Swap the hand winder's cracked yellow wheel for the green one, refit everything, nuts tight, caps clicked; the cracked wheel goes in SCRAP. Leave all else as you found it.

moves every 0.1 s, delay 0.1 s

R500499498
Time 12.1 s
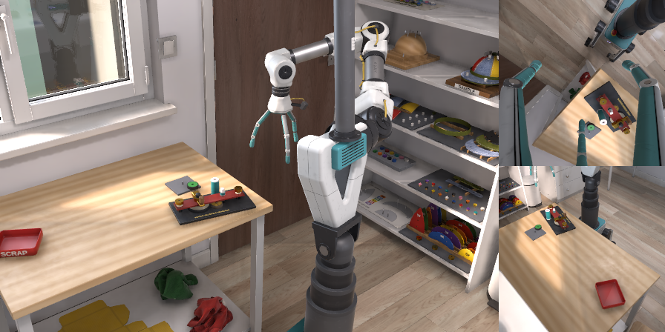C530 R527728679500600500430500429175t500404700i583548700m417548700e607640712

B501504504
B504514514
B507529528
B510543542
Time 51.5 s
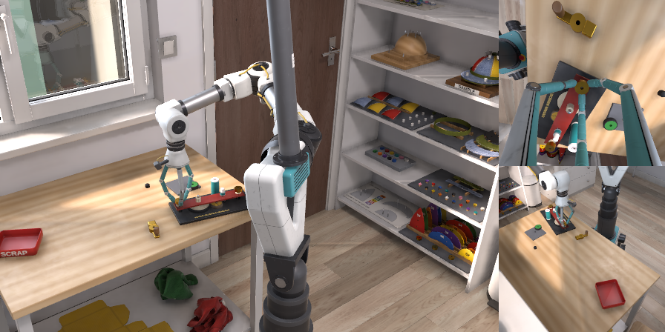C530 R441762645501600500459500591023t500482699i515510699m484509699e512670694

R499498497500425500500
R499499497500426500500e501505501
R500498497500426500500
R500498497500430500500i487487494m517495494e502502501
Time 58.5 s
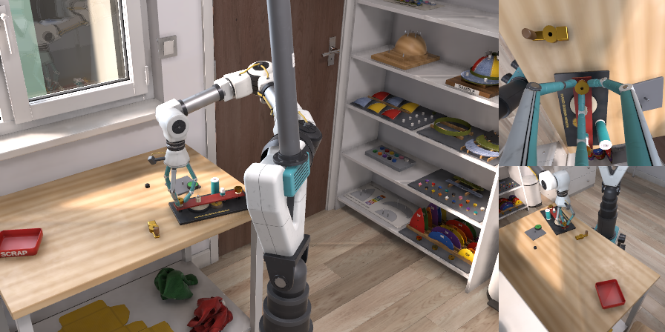C530 R441761645500600500508500600024t500482699i515510699m484508699e512669694

R500499498500427500500t500509497i486491495m516496495e502502501
R500498498500427500500t500510497i485490494m518495494
R500498498500427500500t500511497i484489494
R500499498500427500500t500509497i485490494m517496494
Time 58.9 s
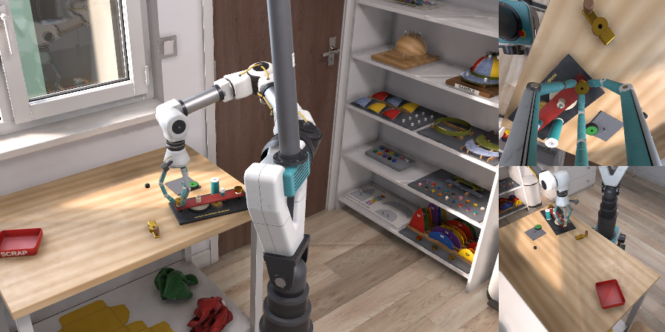C530 R441761645500600500429500570023t500482699i515510699m484508699e512670694

R500498498500427500500t500510497i484489493m518495494e502504501
R500498498500431500500
R500498498500452500500i484490494
R500499498500475500500t500511497m518496494
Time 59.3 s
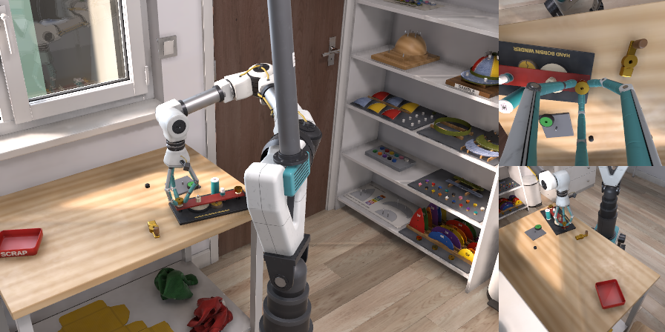C530 R441761645500600500400500491023t500482699i515510699m484508699e512671694

hold
hold
hold
R500498498500503500500t500508498i488493496m514497496
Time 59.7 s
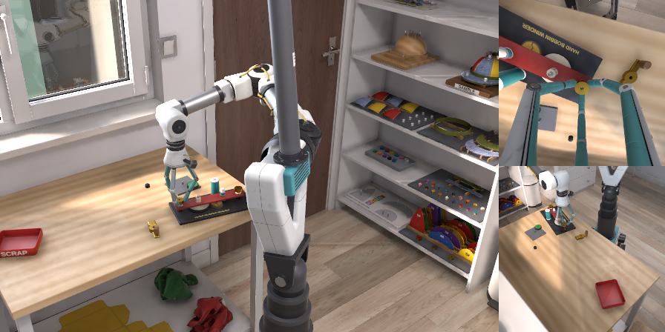C530 R441761645500600500405500469023t500482699i515510699m484508699e512672694

R500498498500510500500t500503499i496498499m505499499
R500498498500530500500t500499500i501500500m499500500e501498500
R501499498500552500500t500499500i501501500m499501500
R501499498500567500500t500499500i501501500m498501500
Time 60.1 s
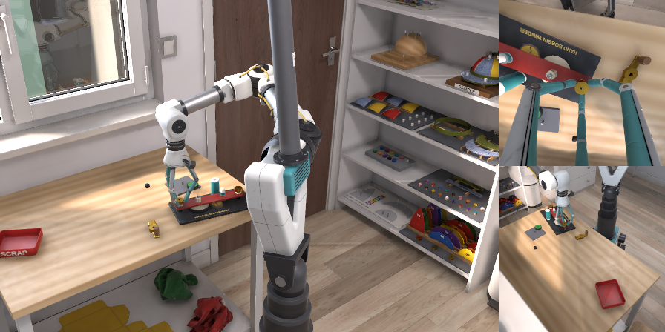C530 R441761645500600500402500481025t500480699i516510700m484509700e512671694

R501499498500573500500t500498500i501502500m498501500e502497500
R501499499500574500500t500497500i502502500m497501500
R500498499500574500500t500498500
R500499499500573500500i503501500m498501500e503499501
